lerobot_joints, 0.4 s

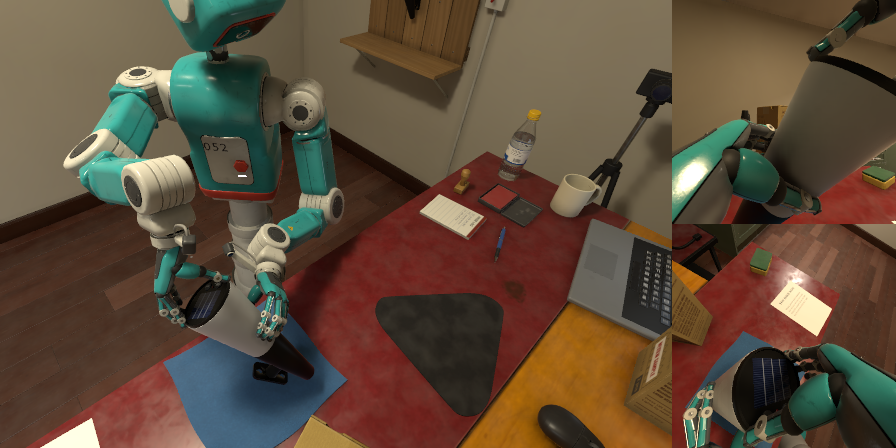R joints 89 -2 -61 61 -124 98 -61, 437 61 250, 1 60 -80, 52 -68 -51, 63, tips 6 -10 80, 15 69 82, 4 70 83, -8 66 81, -19 64 70. L joints 11 14 -22 112 -50 -40 112, 432 115 186, 88 -35 -33, -47 -73 -50, 55, tips 6 5 82, 13 -60 84, 2 -58 83, -9 -58 81, -18 -56 72. Torso joints 349. Camera 713 232 666, -73 0 -69, -5 100 4
{"right_j1.pos": 89.4, "right_j2.pos": -1.5, "right_j3.pos": -61.3, "right_j4.pos": 61.3, "right_j5.pos": -124.0, "right_j6.pos": 97.7, "right_j7.pos": -61.2, "right_grip.pos": 100, "right_thumb_x.pos": 6.1, "right_thumb_y.pos": -9.9, "right_thumb_z.pos": 80.0, "right_index_x.pos": 15.0, "right_index_y.pos": 68.9, "right_index_z.pos": 82.2, "right_middle_x.pos": 4.1, "right_middle_y.pos": 69.7, "right_middle_z.pos": 82.6, "right_ring_x.pos": -8.0, "right_ring_y.pos": 66.4, "right_ring_z.pos": 80.6, "right_little_x.pos": -18.8, "right_little_y.pos": 63.5, "right_little_z.pos": 70.3, "left_j1.pos": 11.4, "left_j2.pos": 13.8, "left_j3.pos": -21.5, "left_j4.pos": 111.6, "left_j5.pos": -49.8, "left_j6.pos": -40.0, "left_j7.pos": 111.9, "left_grip.pos": 86, "left_thumb_x.pos": 6.4, "left_thumb_y.pos": 5.2, "left_thumb_z.pos": 81.6, "left_index_x.pos": 12.8, "left_index_y.pos": -60.4, "left_index_z.pos": 84.3, "left_middle_x.pos": 2.4, "left_middle_y.pos": -58.5, "left_middle_z.pos": 83.5, "left_ring_x.pos": -9.1, "left_ring_y.pos": -58.3, "left_ring_z.pos": 81.2, "left_little_x.pos": -18.2, "left_little_y.pos": -56.2, "left_little_z.pos": 72.1, "t1.pos": 349.3}

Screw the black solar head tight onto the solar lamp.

{"right_j1.pos": 92.4, "right_j2.pos": -2.9, "right_j3.pos": -64.9, "right_j4.pos": 56.4, "right_j5.pos": -118.6, "right_j6.pos": 97.4, "right_j7.pos": -58.3, "right_grip.pos": 41, "right_thumb_x.pos": 10.9, "right_thumb_y.pos": 18.8, "right_thumb_z.pos": 83.5, "right_index_x.pos": 13.5, "right_index_y.pos": 48.8, "right_index_z.pos": 82.7, "right_middle_x.pos": 3.2, "right_middle_y.pos": 55.6, "right_middle_z.pos": 82.5, "right_ring_x.pos": -7.8, "right_ring_y.pos": 61.8, "right_ring_z.pos": 80.3, "right_little_x.pos": -17.8, "right_little_y.pos": 57.5, "right_little_z.pos": 72.3, "left_j1.pos": 11.5, "left_j2.pos": 13.3, "left_j3.pos": -21.5, "left_j4.pos": 111.6, "left_j5.pos": -50.2, "left_j6.pos": -40.4, "left_j7.pos": 111.9, "left_grip.pos": 61, "left_thumb_x.pos": 13.9, "left_thumb_y.pos": -14.5, "left_thumb_z.pos": 84.2, "left_index_x.pos": 13.8, "left_index_y.pos": -55.1, "left_index_z.pos": 84.7, "left_middle_x.pos": 2.6, "left_middle_y.pos": -48.4, "left_middle_z.pos": 82.2, "left_ring_x.pos": -7.9, "left_ring_y.pos": -54.8, "left_ring_z.pos": 80.2, "left_little_x.pos": -18.3, "left_little_y.pos": -56.9, "left_little_z.pos": 72.2, "t1.pos": 349.3}
